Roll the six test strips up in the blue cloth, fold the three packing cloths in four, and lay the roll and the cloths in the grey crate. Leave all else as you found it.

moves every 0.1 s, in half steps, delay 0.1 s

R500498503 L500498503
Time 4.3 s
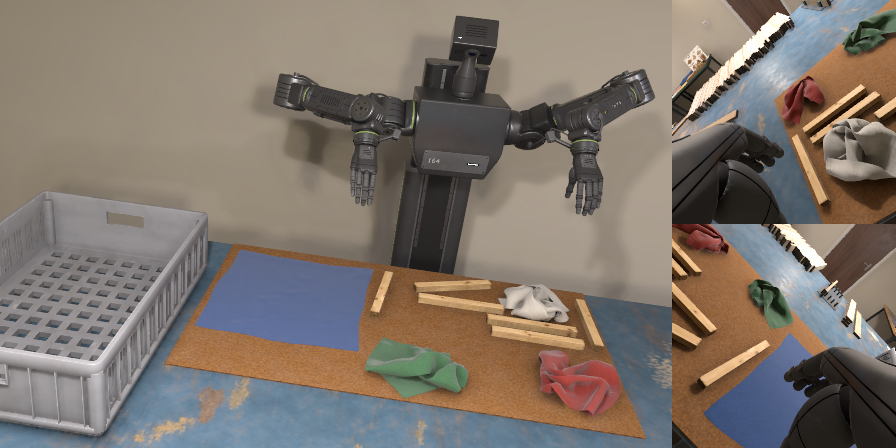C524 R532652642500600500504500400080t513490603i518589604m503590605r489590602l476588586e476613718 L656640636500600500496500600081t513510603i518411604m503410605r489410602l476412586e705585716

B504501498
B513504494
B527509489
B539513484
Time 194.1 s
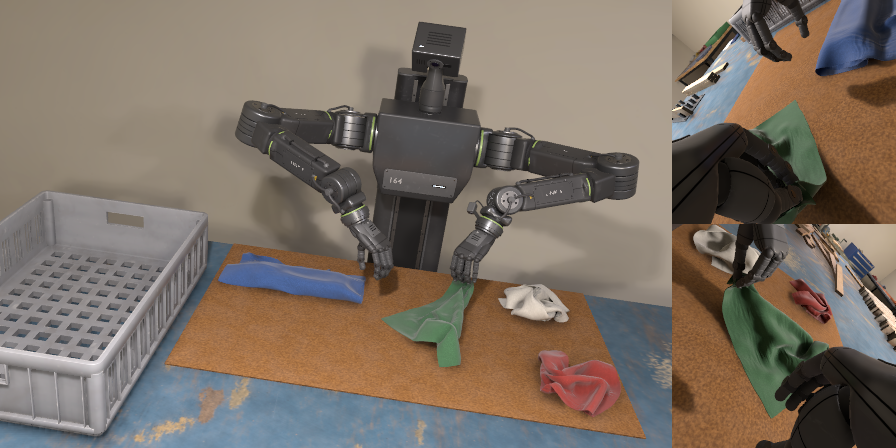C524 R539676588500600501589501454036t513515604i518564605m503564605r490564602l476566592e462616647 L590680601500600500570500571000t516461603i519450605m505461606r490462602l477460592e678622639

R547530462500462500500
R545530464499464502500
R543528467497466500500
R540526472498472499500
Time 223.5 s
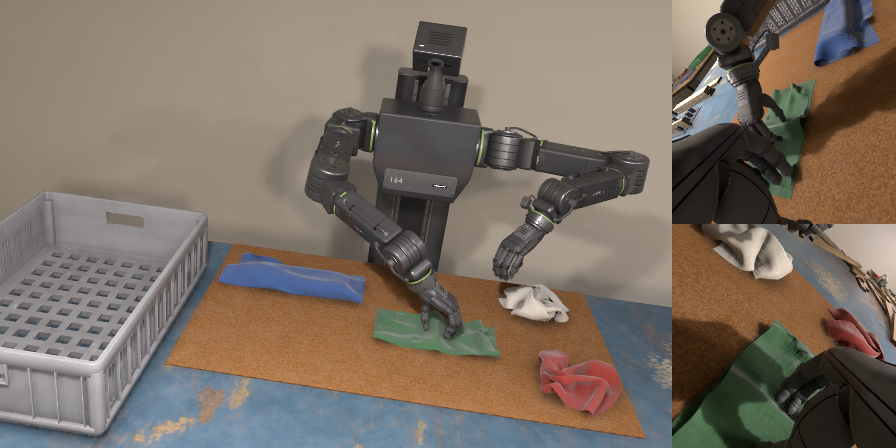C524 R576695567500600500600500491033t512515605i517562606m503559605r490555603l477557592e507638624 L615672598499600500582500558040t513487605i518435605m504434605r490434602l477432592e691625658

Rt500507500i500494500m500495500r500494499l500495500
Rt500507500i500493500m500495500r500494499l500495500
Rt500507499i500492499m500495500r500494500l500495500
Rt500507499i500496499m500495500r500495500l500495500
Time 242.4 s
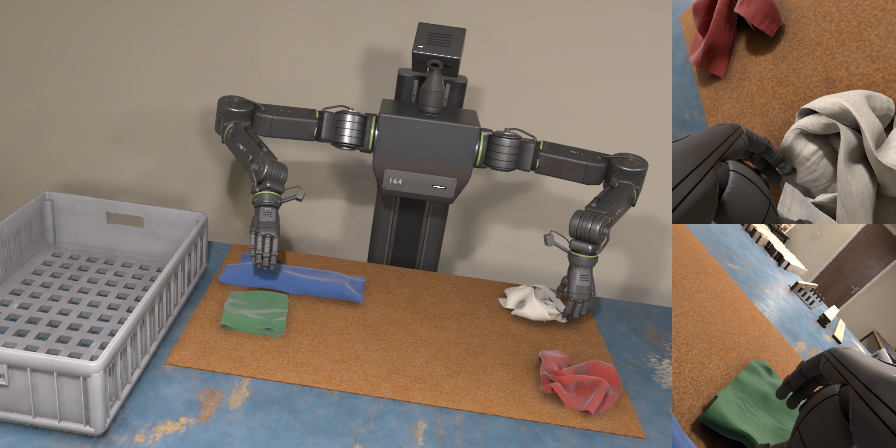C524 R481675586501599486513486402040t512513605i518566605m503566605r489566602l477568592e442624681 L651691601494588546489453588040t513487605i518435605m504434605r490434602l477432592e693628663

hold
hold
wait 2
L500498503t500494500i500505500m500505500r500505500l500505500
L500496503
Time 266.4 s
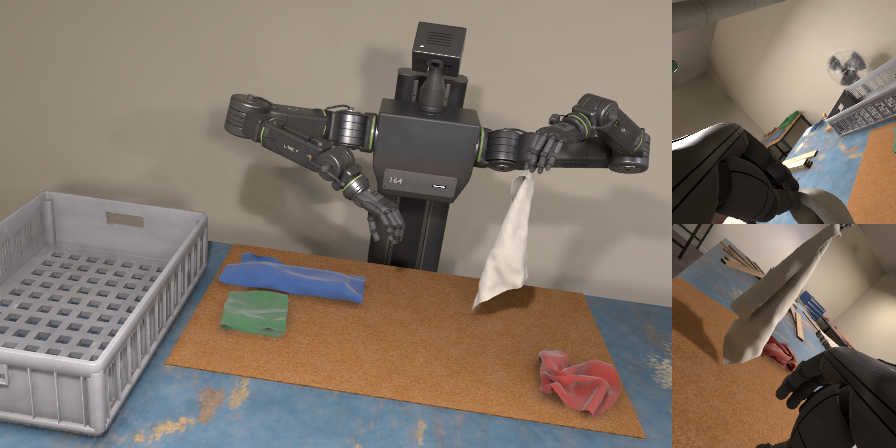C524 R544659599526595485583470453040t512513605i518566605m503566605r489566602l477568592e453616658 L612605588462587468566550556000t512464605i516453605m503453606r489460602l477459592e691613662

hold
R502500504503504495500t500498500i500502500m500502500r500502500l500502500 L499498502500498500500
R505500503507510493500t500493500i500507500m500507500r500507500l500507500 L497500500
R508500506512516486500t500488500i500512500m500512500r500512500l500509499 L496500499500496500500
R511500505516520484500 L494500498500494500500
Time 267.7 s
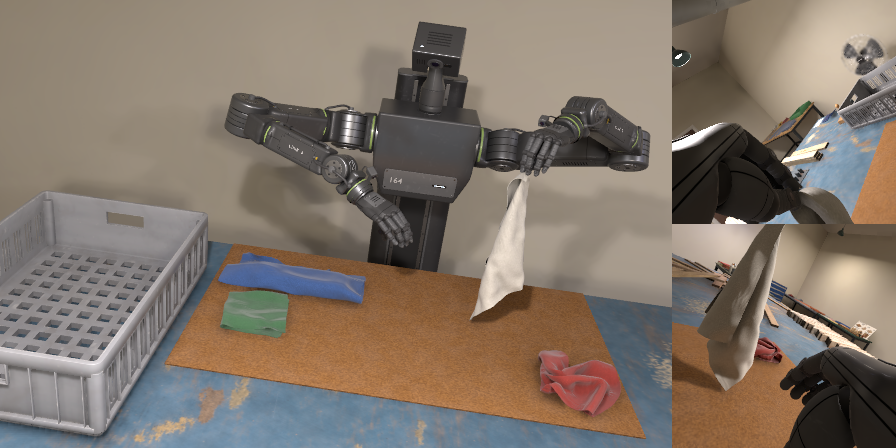C524 R550660600545589496558468425065t512500605i518578605m503578605r489579602l477578591e454615658 L609606585465586463560551562000t512464605i516453605m503453606r489460602l477459592e690611660

R513502506517524480500 L489502492499488502500
R514502505517524480500 L486502492499488502500
R514502505517526480500 L487502491500488500500
R515502506517526480500 L487502491500488500500
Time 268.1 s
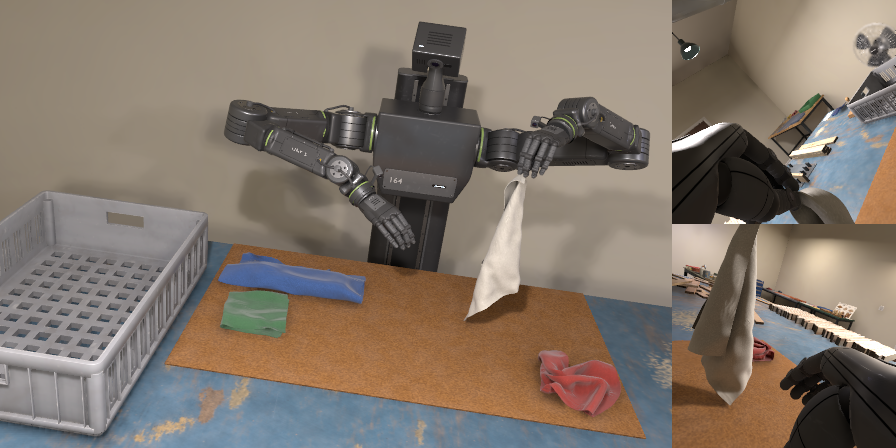C524 R552660601554584498543470415065t512500605i518578605m503578605r489579602l477578591e453620657 L607607583467586461555551566000t512464605i516453605m503453606r489460602l477459592e689610659

R514502505515526479500 L489502492500490500500
R514504505512526479500 L489502492497490500500
R512504504511526478500 L489502492497488500500
R514504505511526478500 L487502491497488500500
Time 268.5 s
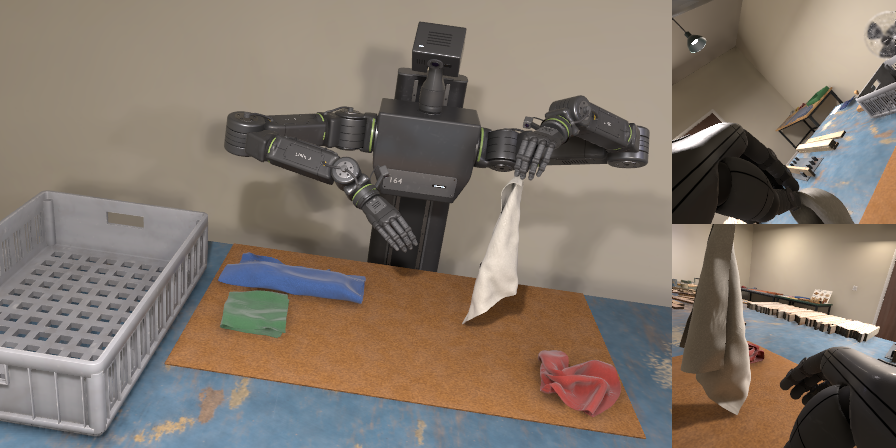C524 R555660601564577497526475407065t512500605i518578605m503578605r489579602l477578591e453627656 L605607581470586459550551570000t512464605i516453606m503453606r489460602l477459592e687608657

R515504503509526477500 L486500492500488500500
R515506503509526477500 L486500492500488500500
R513506502508526479500 L489500492499488502500
R513506502506526477500 L489502492497488500500
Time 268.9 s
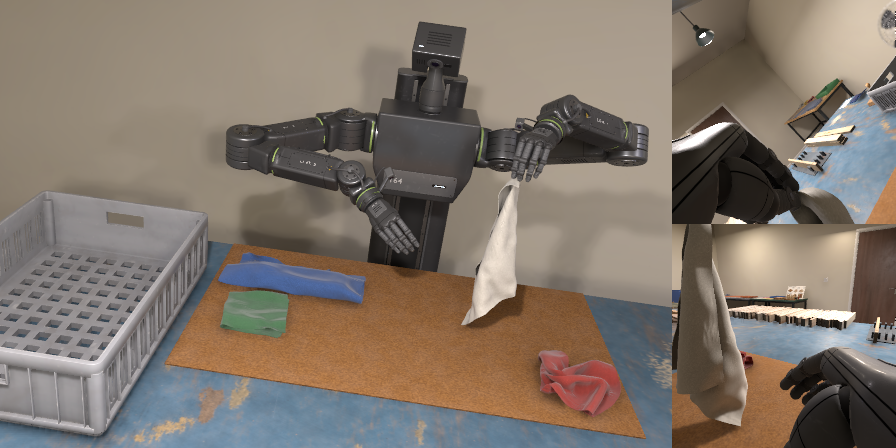C524 R558661602572569490508478403065t512500605i518578605m503578605r489579602l477578591e454636656 L603608579473586456545552573000t512464605i516453606m503453606r489460602l477459592e685606655

R515506503506526477500e518546488 L489502492497488500500
R516506502505528476500e520544485 L489502492500490500500
R514504500503528478500 L487502491500490500500
R514504500501528478500 L489502492500490500500t503478490
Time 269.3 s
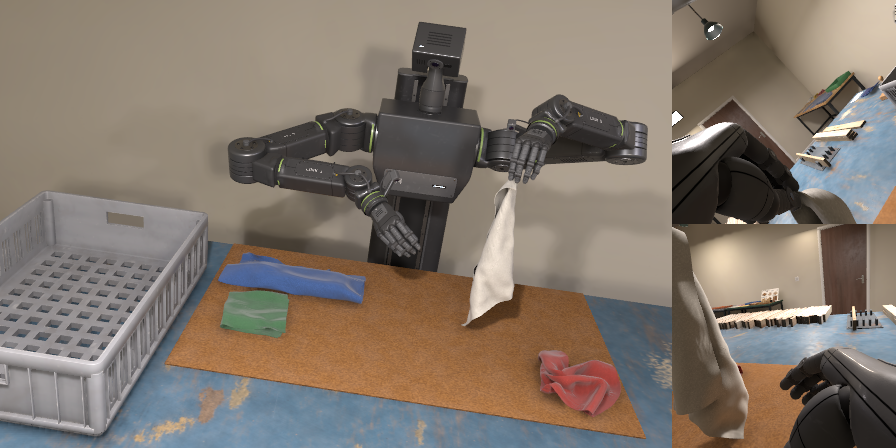C524 R561662601578559481490482402065t512500605i518578605m503578605r489579602l477578591e456643654 L601608578475585454540553575000t512464605i516453606m503453606r489460602l477459592e683605653

R514504500501528478500 L487502494499490502500e485486487
R514506500501528478500 L489500495499490502500e487484491
R514506500502528477500 L492500494500490500500
R516506499501528478500 L492500494498492499500
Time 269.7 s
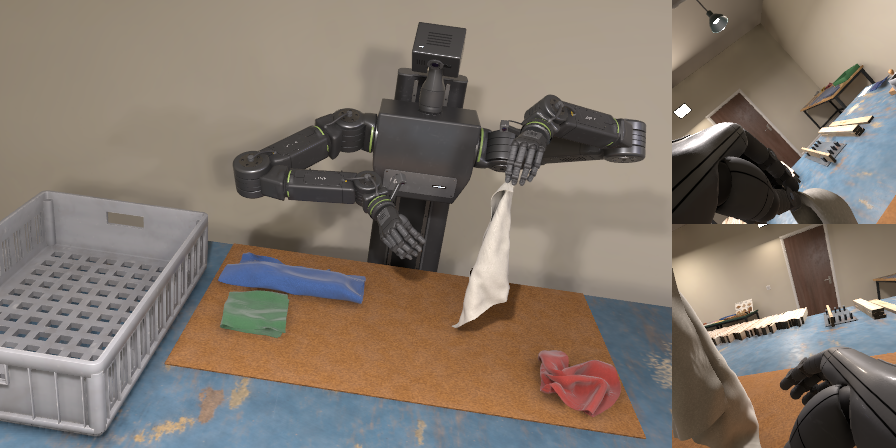C524 R563662600581549468472485405065t512500605i518578605m503578605r489579602l477578591e461652651 L599609576478585452535553577000t512464605i516453606m503453606r489460602l477459592e681603651

R516506499501528478500 L493502495498494499500
R516508499501528478500 L492502497500494500500
R517506500501528478500e552564493 L494500498500494500500
R516506502501528478500e556572500 L494500498500494500500
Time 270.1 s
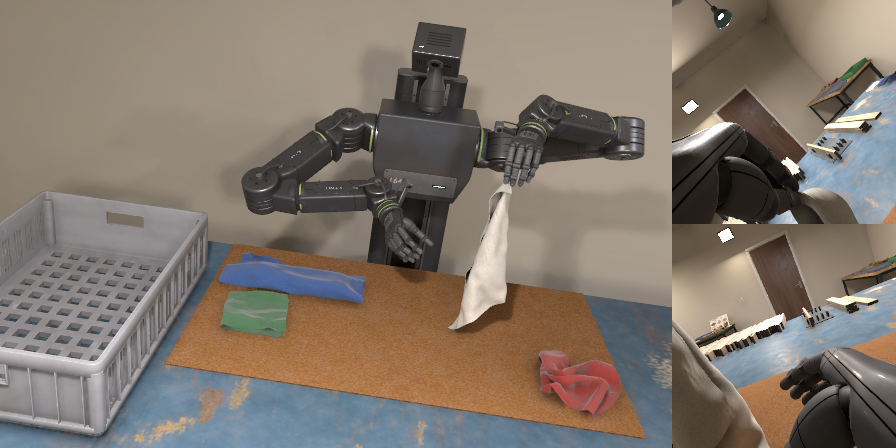C524 R566663599580539455455491411065t512500605i518578605m503578605r489579602l477578591e468661649 L598609574480585451532553579000t512464605i516453606m503453606r489460602l477459592e680602649

R514506500499526480500e558580512 L494500498
R513504499500522483500e561590528 L496500499500496500500
R510504500499516487500e558588539 L496500499
R506502502500512490500e550576540
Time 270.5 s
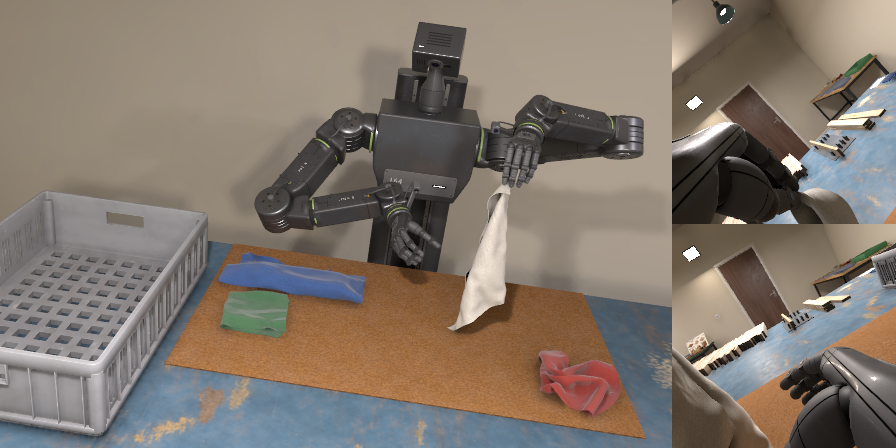C524 R568664599577529443441497419065t512500605i518578605m503578605r489579602l477578591e478674650 L597610574482585451529553580000t512464605i516453606m503453606r489460602l477459592e678601648

R502502501499508494500 L497498500500498500500
hold
hold
hold
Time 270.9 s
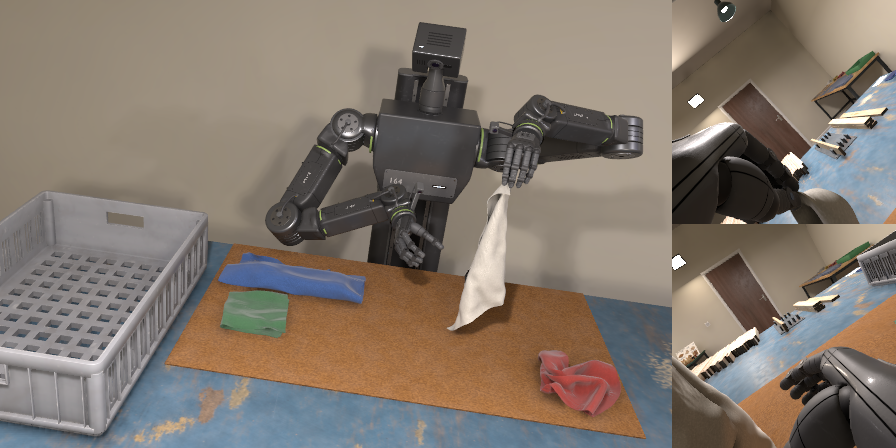C524 R569664598575526439437500423065t512500605i518578605m503578605r489579602l477578591e484684655 L597610573482585451528553580000t512463605i516453606m503453606r489460602l477459592e678600648

hold
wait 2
R498496499502496501500t500505500i500495500m500495500r500495500l500495501e497502505
R497494493502490504500t500510500i500490500m500490500r500490500e491500506
R496492485503480507500t500507500i500497500m500498499r500494500l500498500e481492506
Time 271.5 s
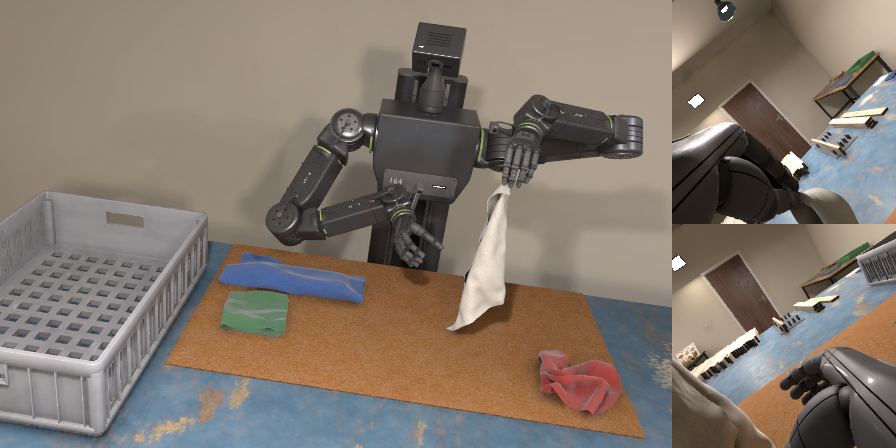C524 R569664598575526439437500423063t512501605i518577605m503577605r489578602l477576591e484684655 L597610573482585450528553580000t512463605i516453606m503453606r489460602l477459592e678600648

R495490479504474508500t501500500i500499500m500499500r500499500l499502499
R495486477504468508500t500503500i500497500m500497500r500498500l499500499
R496484475503466510500t500508500i500494500m500496500l499500499
R497484473503464510500t500501500i500499500m500498500r500498500l499503499
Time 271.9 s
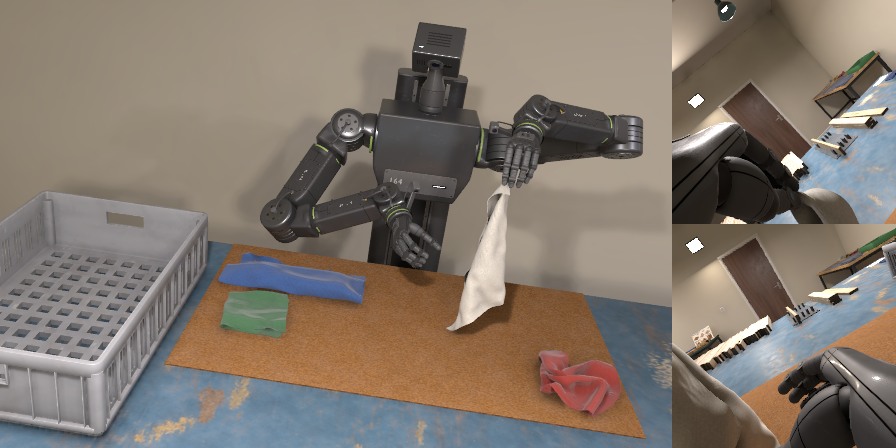C524 R569663595581531450448499415052t513507605i518571605m503572605r489571602l478570593e480681655 L597610573482585451528553580000t512463605i516453606m503453606r489460602l477459592e678600648

R496486470505464511500t500504500i500497500m500498500r500499500l499502498
R498488472504464508500t500498500i500500499
R501490471504464508500i500499500
R504494471503464507500i500501500
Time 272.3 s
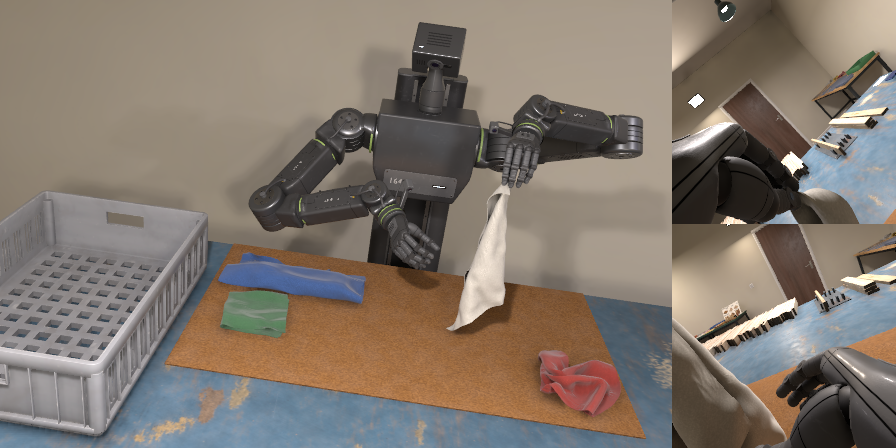C524 R569661590588537469467499406043t513512605i518567605m503568605r489569602l477569592e472671652 L597610573482585450528553580000t512463605i516453606m503453606r489460602l477459592e678600648

R506496467503464507500
R509498467502464504500e485434472
R511500466500464503500
R515504469502462501500
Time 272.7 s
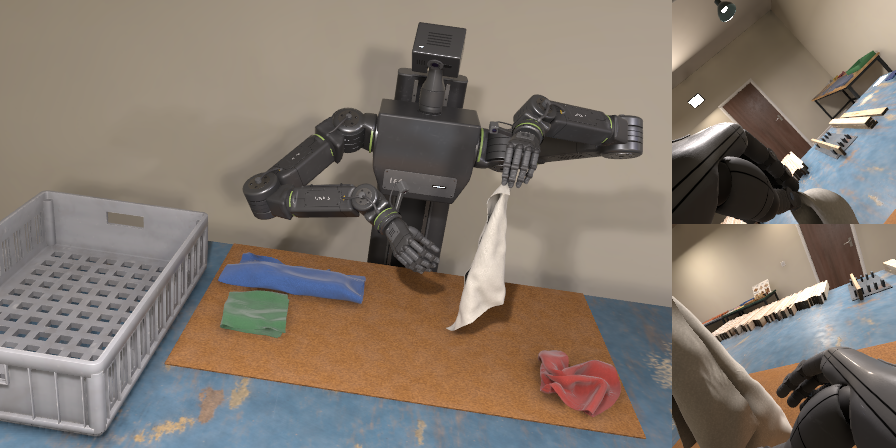C524 R570661586591541489488500401045t513510605i518568605m503568605r489569602l477570591e469662648 L597610573482585450528553580000t512463605i516453606m503453606r489460602l477459592e678600648

R515508469500464500500
R515508469500466500500
R512506469499470502500
R510504473499476502500
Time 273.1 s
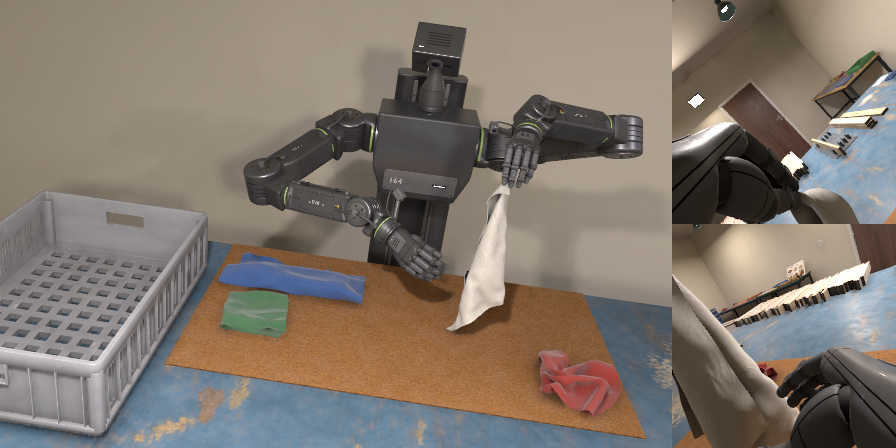C524 R573662581591541510510500401045t513510605i518568605m503568605r489569602l477570591e469649642 L597610573482585450528553580000t512463605i516453606m503453606r489460602l477459592e678600648

R509502480500480500500e525492479
R509502487500484500500e526512484
R507502493500488500500e519516491
R504500498500492500500e513514495
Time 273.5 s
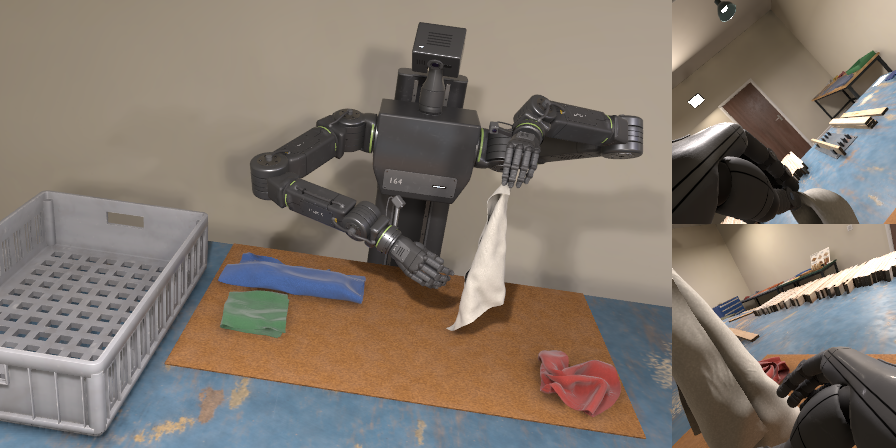C524 R575663576589541522523500403045t513510605i518568605m503568605r489569602l477570591e473645638 L597610573482585450528553580000t512463605i516453606m503453606r489460602l477459592e678600648

hold
hold
hold
hold
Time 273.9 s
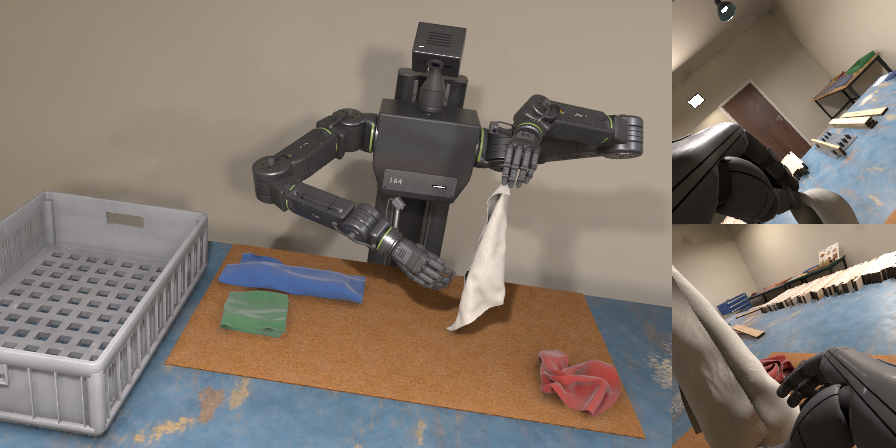C524 R575663576588541525527500404045t513510605i518568605m503568605r489569602l477570591e474647638 L597610573482585451528553580000t512463605i516453606m503453606r489460602l477459592e678600648

R510504503
R520510502
R530516502
R535518503
R537518504
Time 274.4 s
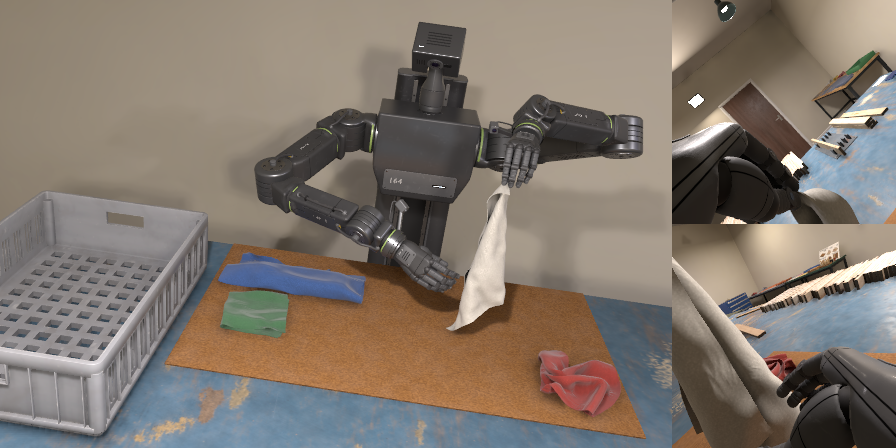C524 R578665576588541525527500404045t513510605i518568605m503568605r489569602l477570591e476647636 L597610573482585451528553580000t512463605i516453606m503453606r489460602l477459592e678600648

R538518505
R539518508
R537516509
R530512509
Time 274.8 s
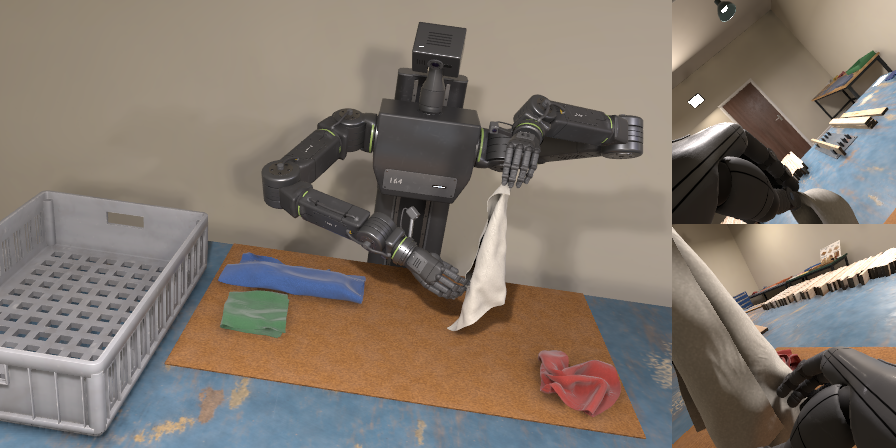C524 R585668576588541525527501404045t513510605i518568605m503568605r489569602l477570591e481648634 L597610573482585451528553580000t512463605i516453606m503453606r489460602l477459592e678600648

R523508509
R513504506
hold
hold
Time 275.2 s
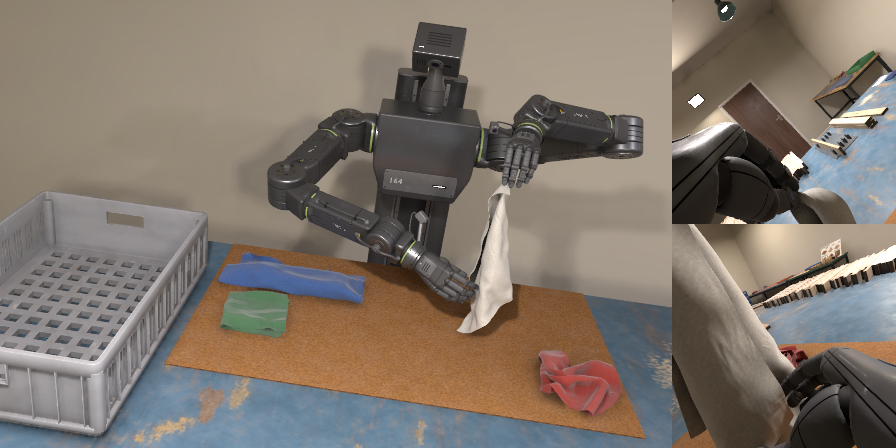C524 R589670577588541525527501404045t513510605i518568605m503568605r489569602l477570591e483648632 L597610573482585451528553580000t512463605i516453606m503453606r489460602l477459592e678600648

hold
hold
hold
Rt500504500i500495500m500495500r500495500l500494500
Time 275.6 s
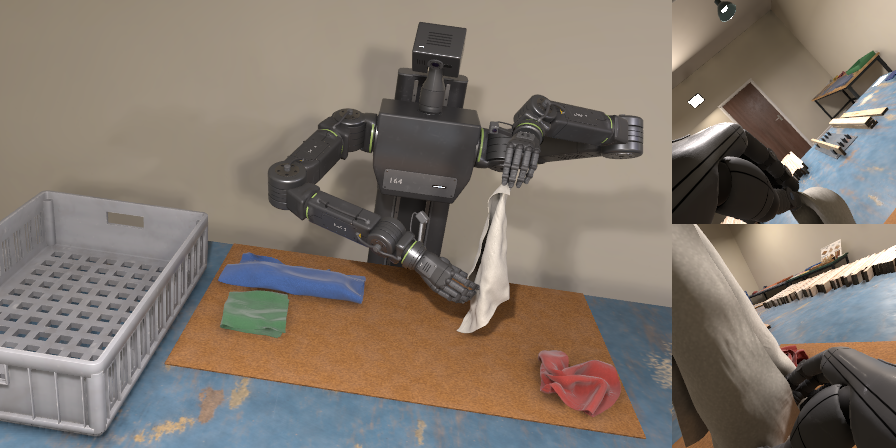C524 R589670577588541525527500404045t513510605i518568605m503568605r489569602l477570591e484648632 L597610573482585451528553580000t512463605i516453606m503453606r489460602l477459592e678600648

Rt500505500
Ri500495500m500495500r500495500l500494500
Rt500504500i500495500m500495500r500495500l500494500
Rt500505500i500495500m500495500r500495500l500494500
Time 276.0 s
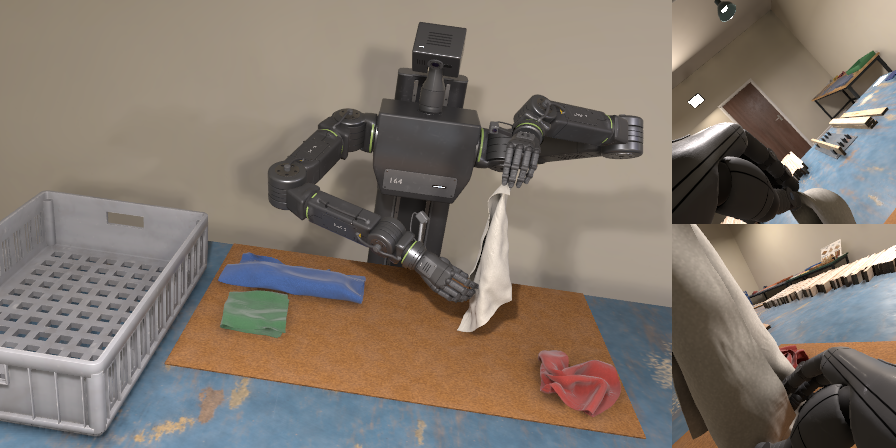C524 R589670577588541525527501404036t513514605i518563605m503563605r489564602l477565591e484647632 L597610573482585451528553580000t512463605i516453606m503453606r489460602l477459592e678600648

Ri500495500m500495500r500495500l500494500
Rt500505500i500495500m500495500r500495500l500495500
Rt500505500i500495500m500495500r500495500l500495500
Rt500505500i500495500m500495500r500495500l500495500
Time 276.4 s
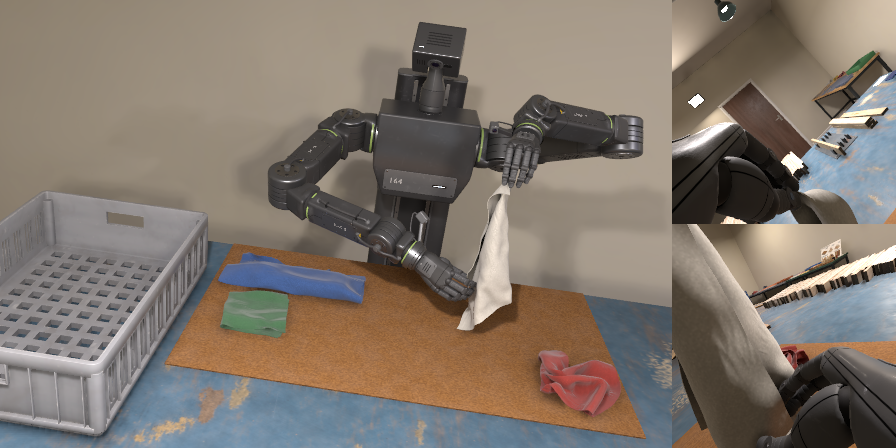C524 R589670577588541525527501404025t513519605i518557605m503557605r489558602l477557591e484648632 L597610573482585451528553580000t512463605i516453606m503453606r489460602l477459592e678600648

Rt500505500i500495500m500495500r500494500l500495500
Rt500505500i500495500m500495500r500494500l500495500
Rt500506500i500495500m500495500r500494500l500495500
Rt500506500i500495500m500495500r500494500l500495500
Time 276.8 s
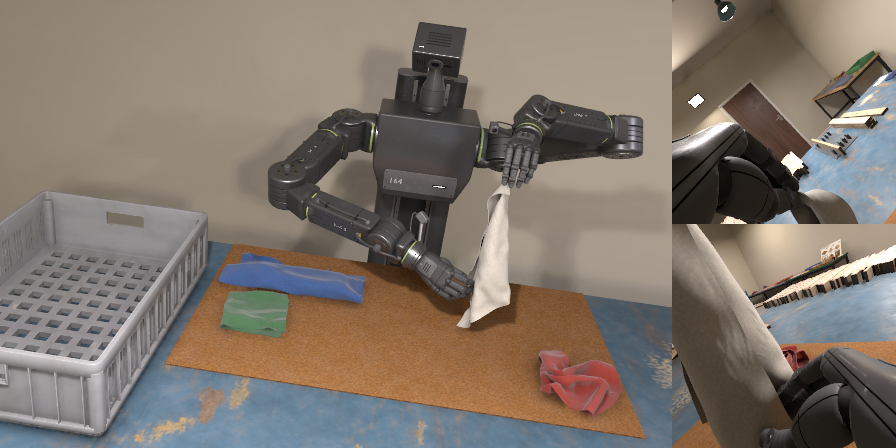C524 R589670577588541525527501404013t513525605i518551605m503551605r489551602l477551591e484648632 L597610573482585451528553580000t512463605i516453606m503453606r489460602l477459592e678600648

Rt500506500i500495500m500495500r500494500l500495500
Rt500506500i500494500m500494500r500494500l500495500
Rt500506500i500494500m500494500r500494500l500495500
Rt500506500i500493499m500494500r500494500l501495500
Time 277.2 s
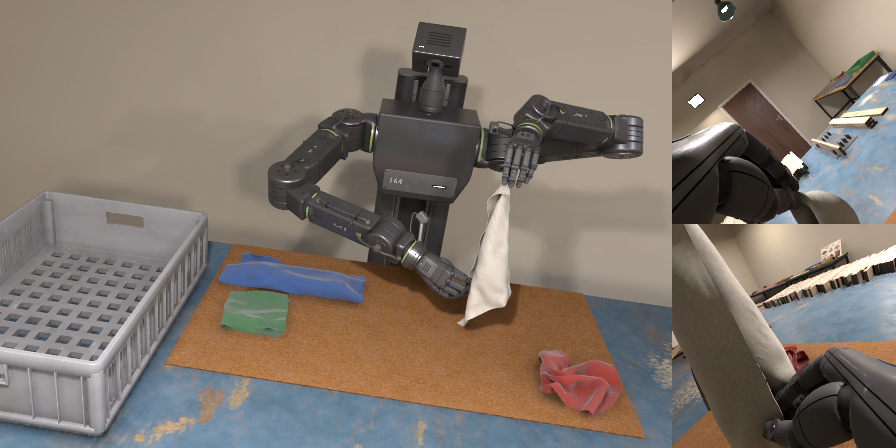C524 R589670577588541525527501404000t513532605i518545606m503544606r489544603l476545592e484648632 L597610573482585451528553580000t512463605i516453606m503453606r489460602l477459592e678600648

Rt500508499
Rt500508497
Rt501514496i499491497m501496498l500499500
Rt501517494i498489496m501495497
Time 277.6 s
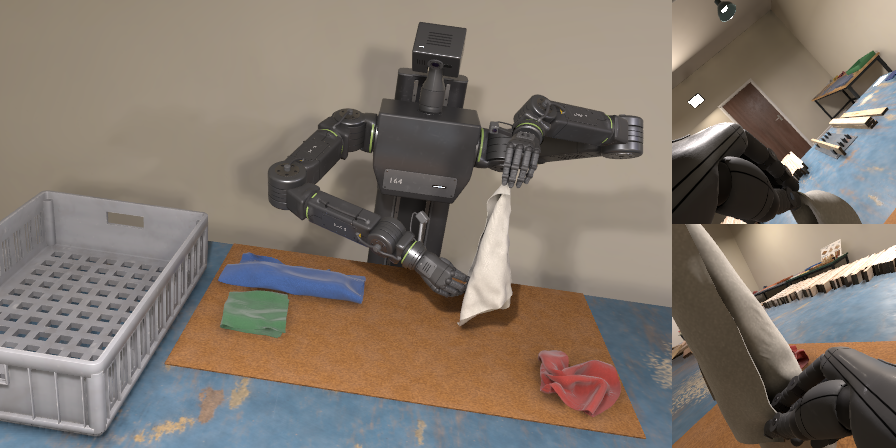C524 R589670577588541525527501404000t512533606i518543606m503541607r489538603l477540592e484648632 L597610573482585451528553580000t512463605i516453606m503453606r489460602l477459592e678600648

hold
hold
R499498504
Ri500490496
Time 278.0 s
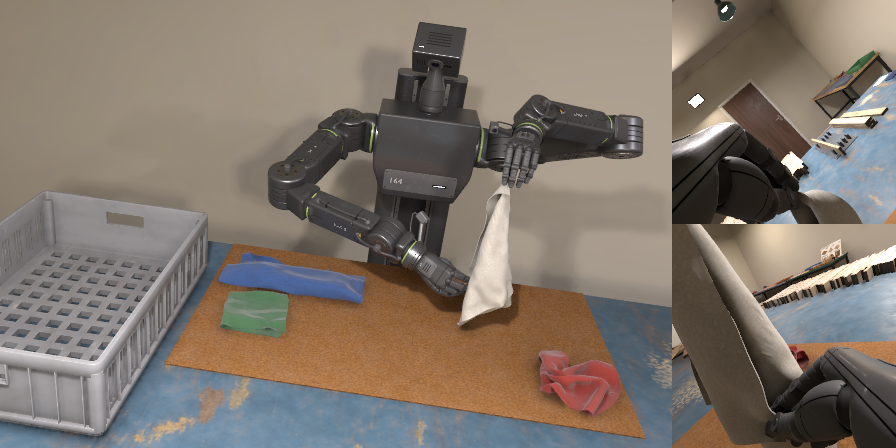C524 R589670577588541525527501404000t512534606i517543606m503540606r489538603l477540592e484648632 L597610573482585451528553580000t512463605i516453606m503453606r489460602l477459592e678600648

R498498506
hold
hold
R499500504
